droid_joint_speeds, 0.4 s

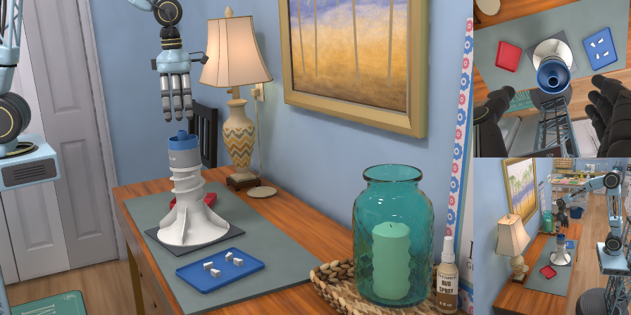R joints 19 7 -3 119 -1 54 91, 526 -220 1177, 0 0 -100, -40 -92 0, 130, tips 0 -78 176, 30 75 178, 0 75 178, -30 75 178. Torso joints 562. Camera -22 -1596 1414, 45 85 -26, 87 -49 -8

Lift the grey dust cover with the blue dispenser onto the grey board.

[-0.03, 0.03, -0.03, 0.02, 0.01, -0.04, 0.28, 0.15, 0.000, 0.000, 0.000, 0.000, 0.000, 0.000, 0.000, 0.000, 0.000, 0.000, 0.000, 0.000, 0.000]
